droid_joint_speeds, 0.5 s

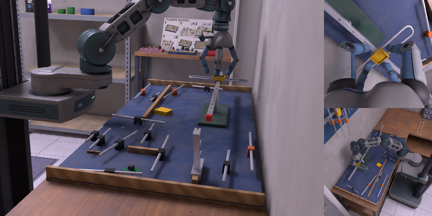R joints -6 -31 44 54 0 81 -54, 623 318 167, 0 0 -100, -2 100 0, 64, tips 0 -41 157, 41 0 157, 0 41 157, -41 0 157. Torso joints 582. Base. Camera 714 -1145 445, -20 93 -29, 97 22 3

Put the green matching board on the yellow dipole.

[0.59, -0.40, -0.63, 0.93, 0.00, -0.30, -0.03, 0.79, 0.000, 0.023, -0.001, -0.022, 0.000, -0.002, 0.000, -0.023, -0.002, 0.024, 0.000, -0.002, 0.000, 0.000, 0.000, 0.000]
